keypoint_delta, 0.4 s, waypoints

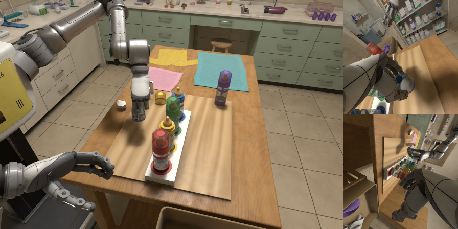R -158 445 263, 89 42 -19, 13 16 98, 78, tips 11 4 134, 24 98 135, 6 98 135, -12 99 132. L -118 534 654, -1 100 3, -13 -4 99, 44, tips 13 -19 134, 26 -79 135, 7 -79 135, -11 -44 65. Base. Camera 1499, 1 64 77, 100 -2 0

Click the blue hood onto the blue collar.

R501500500500502504499500496t500500500i500500500m500500501r500500500 L562419509493496501499502532t502469492i498516496m499515495r500499496 B500500500
